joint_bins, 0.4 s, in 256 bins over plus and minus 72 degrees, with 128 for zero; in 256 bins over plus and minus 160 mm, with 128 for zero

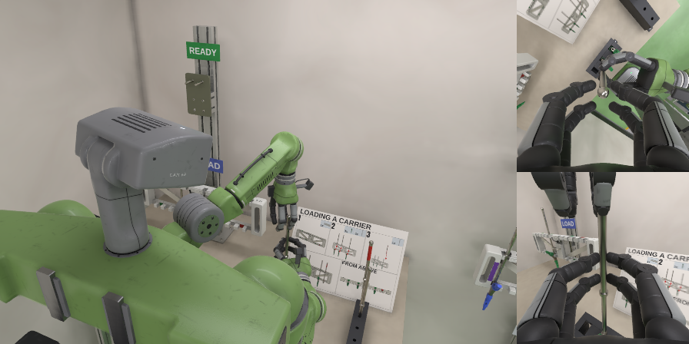R joints 3 -25 38 101 71 -47 51, 593 -87 323, 86 51 0, 51 -86 0, 5, tips 19 -10 146, 18 11 146, -18 11 146, -18 -10 146. L joints -28 58 56 3 71 -161 137, 585 -70 410, 0 0 -100, -79 -62 0, 20, tips 18 18 147, 18 -18 147, -18 -18 147, -18 17 147. Torso joints 814. Base. Camera -293 -333 1056, 83 33 -46, 38 -93 2

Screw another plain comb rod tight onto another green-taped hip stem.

128 128 128 128 128 128 127 0 128 128 128 128 128 128 128 128 128 128 128 128 128 127 129 127 127 129 139 39 128 128 128 128 128 128 128 128 128 128 128 128 129 128 128 128
